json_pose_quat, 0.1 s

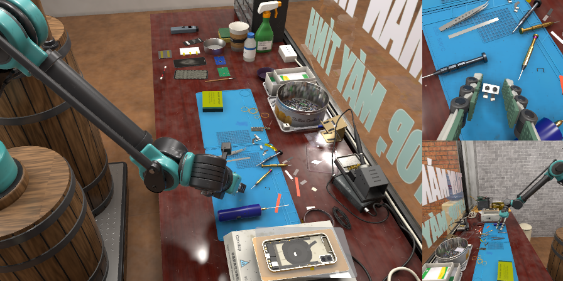R 338 668 29, -48 36 -80, 59 80 0, 32. Camera 954 514 802, -72 10 -69, 15 99 0
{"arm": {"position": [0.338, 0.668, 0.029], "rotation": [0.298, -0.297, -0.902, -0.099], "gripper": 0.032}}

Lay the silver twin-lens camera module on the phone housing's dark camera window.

{"arm": {"gripper": 0.020}}
